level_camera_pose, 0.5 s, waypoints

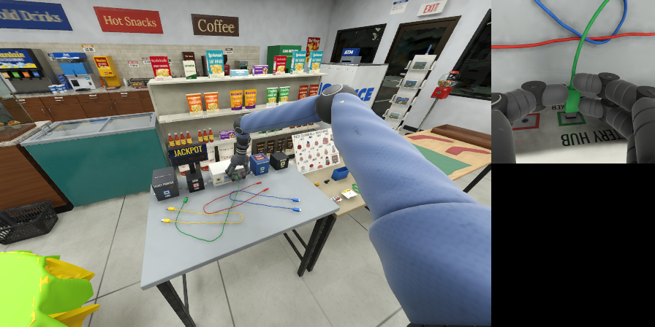R -55 640 787, -16 98 -13, -91 -20 -37, 6, tips 0 -16 158, 15 9 159, -15 16 161. Base. Head -14 33. Camera 686, 0 55 83, 100 0 0
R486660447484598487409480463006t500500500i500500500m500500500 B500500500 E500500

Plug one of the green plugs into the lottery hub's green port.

R485660450484598488409480463000t500524483i500479487m500478487
